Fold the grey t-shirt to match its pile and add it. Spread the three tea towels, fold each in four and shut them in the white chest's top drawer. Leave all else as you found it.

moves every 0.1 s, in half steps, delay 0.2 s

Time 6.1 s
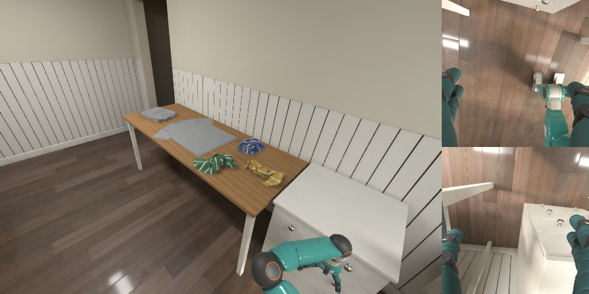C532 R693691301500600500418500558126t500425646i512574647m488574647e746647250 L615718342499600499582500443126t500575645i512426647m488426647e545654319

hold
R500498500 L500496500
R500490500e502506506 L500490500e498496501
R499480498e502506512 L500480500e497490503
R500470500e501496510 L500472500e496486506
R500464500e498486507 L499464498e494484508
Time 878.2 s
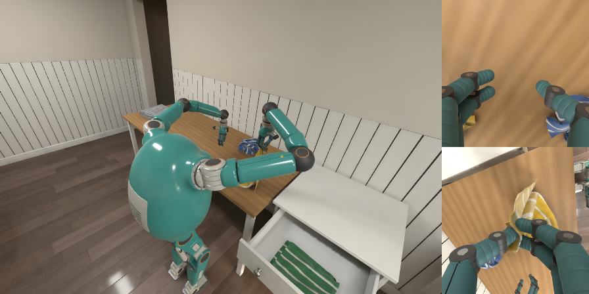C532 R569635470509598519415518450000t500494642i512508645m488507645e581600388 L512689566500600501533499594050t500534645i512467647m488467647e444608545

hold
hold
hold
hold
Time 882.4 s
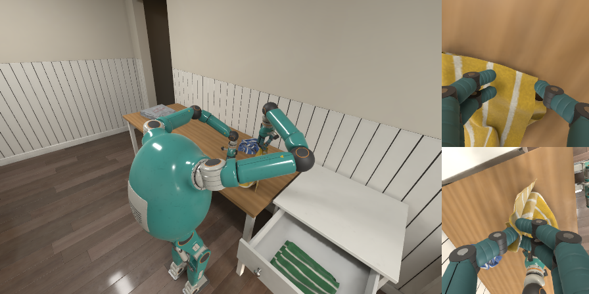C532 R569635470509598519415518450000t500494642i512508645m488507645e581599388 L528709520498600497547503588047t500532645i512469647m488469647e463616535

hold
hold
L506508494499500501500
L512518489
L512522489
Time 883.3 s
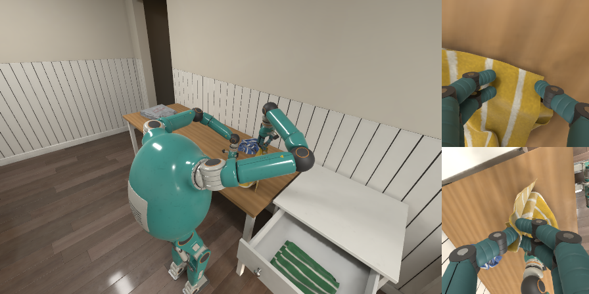C532 R569635470509598519415518450000t500494642i512508645m488507645e581599388 L530714518498600497547504588047t500532645i512468647m488469647e466620534

hold
hold
L500500500
hold
L500504500
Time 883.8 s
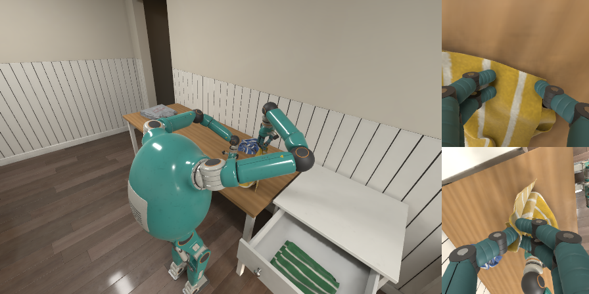C532 R568635470509598519415518450000t500494642i512508645m488507645e581599388 L530717518498600497547504588047t500532645i512468647m488469647e467622533

L500506500
L500508500
L500508500
L500508500
L500510500t500500501
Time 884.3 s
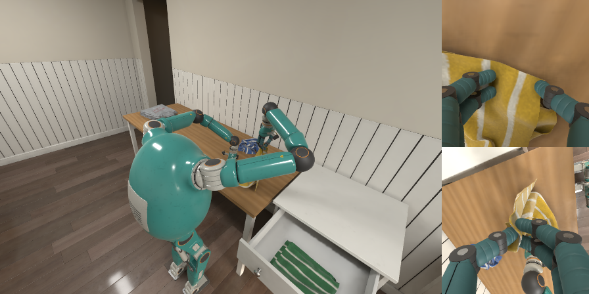C532 R568635470509598519415518450000t500494642i512508645m488507645e581599388 L530717518498600497547504588047t500532645i512468646m488468647e467623533

L500508500
Lt500501501
hold
hold
Li500501501
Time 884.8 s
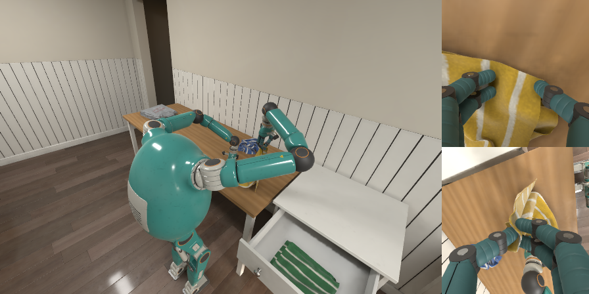C532 R568636470509598519415517450000t500494642i512508645m488507645e581599388 L530717518498600497547504588047t500532645i512468646m488468647e467623533

hold
Lt500499500i500501500m500502500
Lt500493499i500505499m500506499
L499506499t500488497i500509498m500509498
L499506499t500486497i500510498m500510498
Lt500488497i500509498m500509498
L500504503t500494499i500506500m500506499
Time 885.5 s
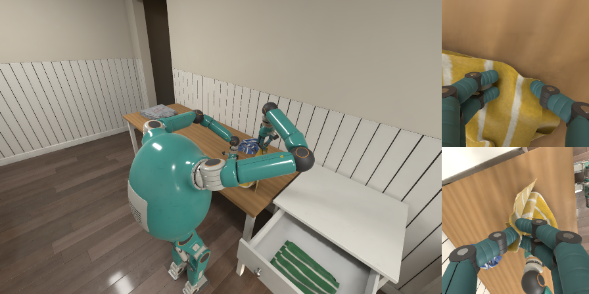C532 R569635470509598519415517450000t500494642i512508645m488507645e581599388 L530718518498600497547504588030t500522643i512475645m488476645e467623533

L499506501t500499501m500503501
Lt500502502i500501501
L499508501t500503502i500500502m500500501
hold
Lm500499501
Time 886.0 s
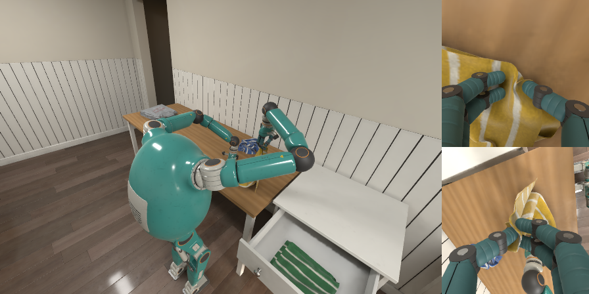C532 R568635470509598519415518450000t500494642i512508645m488507645e581599388 L530718518498600496547504588021t500518644i512480645m488481645e467623533

Lt500502501i500499501
R501500501 Lt500503501
L499508501t500504501i500497501m500497501
Lt500506502i500496502m500496501
Lt500507502m500495501
Lt500507502i500495502m500495501
L499508501t500507502i500495502m500495501
Lt500505502i500497502m500498501
Lt500503502m500498501
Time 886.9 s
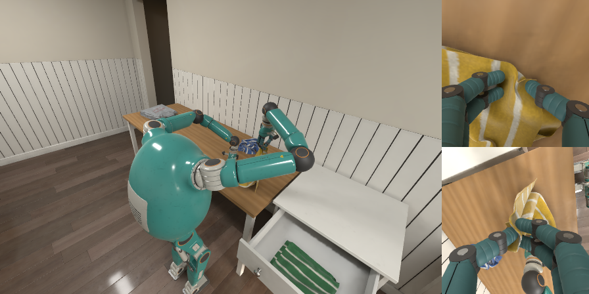C532 R568635470509598519415518450000t500494642i512508645m488507645e581599388 L530718518498600497547504588027t500522645i512479646m488477646e467623533

Lt500498500i500501500m500502500
L499508499t500494498i500504499m500505499
Lt500491497i500507498m500508498
L499506501t500489496i500508498m500509497
L500506503t500491497i500507498m500508498
Li500506499m500506499
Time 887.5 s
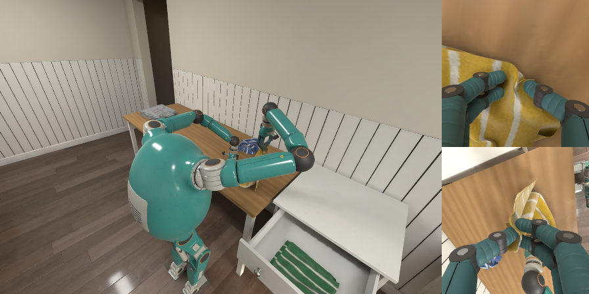C532 R569635470509598519415518450000t500494642i512508645m488507645e581599388 L530718518498600497547504588019t500517644i512482645m488480646e467623533

L500506500t500496500i500505500m500505500
hold
L499508501t500499501i500502501m500502500
Lt500501501i500500501m500500501
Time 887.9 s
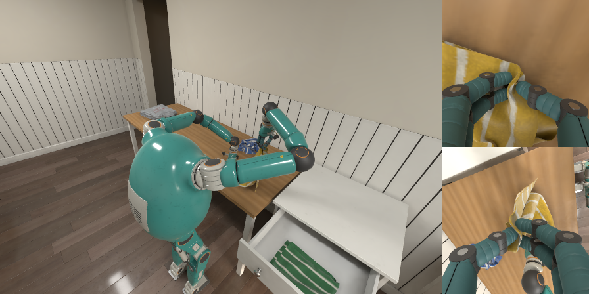C532 R568635470509598519415518450000t500494642i512508645m488507645e581599388 L530718518498600497547504588003t500509642i512489644m488488644e467623533

L499510501t500502501i500499501m500499501
Lt500503502i500498502
hold
L499508501
Lt500500501i500501501m500501501
Lt500495498i500504499m500504499
Lt500493497i500506498m500506498
L499508501t500493497i500506499m500506498
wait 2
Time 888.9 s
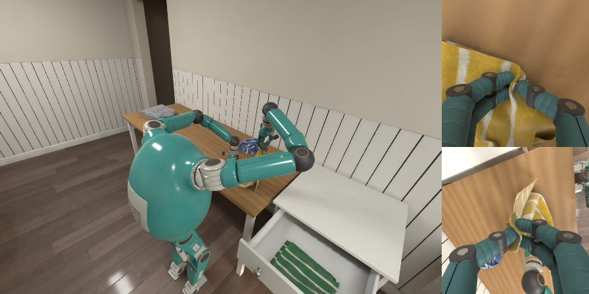C532 R568635470509598519415518450000t500494642i512508645m488507645e581599388 L530718518498600497547504588001t500508643i512490644m488490644e467623533

Lm500505499
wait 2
R501500501 L499496501t500493497i500506498
L497480503
R501498501500502500500 L497462503m500505498
R500496500 L494450500
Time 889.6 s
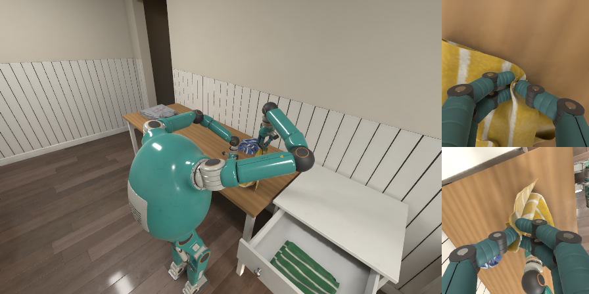C532 R569635470509598519415518450000t500494642i512508645m488507645e581599388 L530717518498600497547504588000t500508643i512491644m488491645e467622533

R500496500499502501500 L492446500
R499496501497502500500 L490444504500500500500
R499496501499502499500 L489444505501500499500
R500494500500502500500 L487444507501498499500
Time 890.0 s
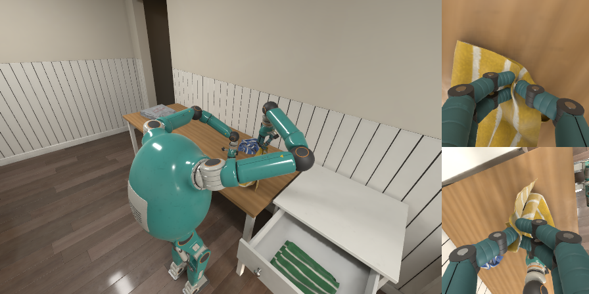C532 R569634470509598519414517452000t500494642i512508645m488507645e581599389 L529706518498600497547504588000t500508643i512491644m488491645e463614535

R500492500500504500500 L486444508501498499500
R500492500 L483446511501498499500
R500492500500502500500 L480446514503498497500
R500490500500502500500 L477448514503496497500
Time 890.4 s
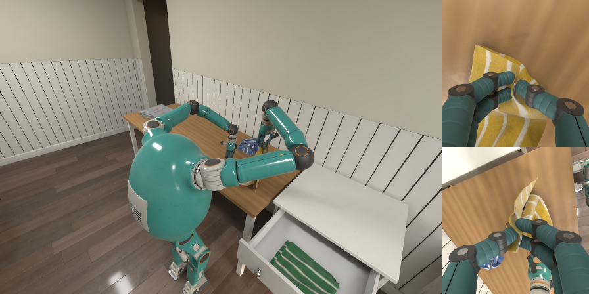C532 R569633470510598518413517453000t500494642i512508645m488507645e581598389 L526695520500600498546502589000t500508643i512491644m488491645e459607537

R499490499499504499500 L477446514
R497490500 L477446517501498499500
R500490500500502500500 L476448518501498499500
R500490500500504500500 L474448519503496500500
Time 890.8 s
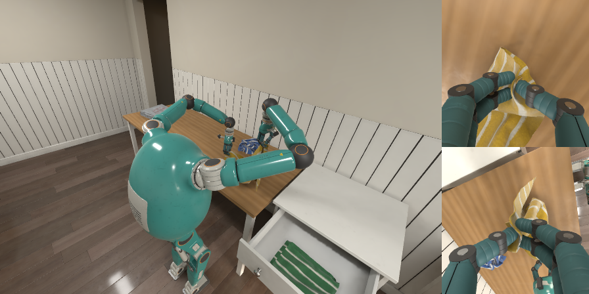C532 R568631470511598517412518455000t500494642i512508645m488507645e580597390 L521682523502600500544499590000t500508643i512491644m488491645e450598540

R499488499 L476448518504496499500
R499488499500502500500 L476448518e465466501
R499490499500502500500 L474450516501498499500
R500490500500504500500 L474450516501498499500
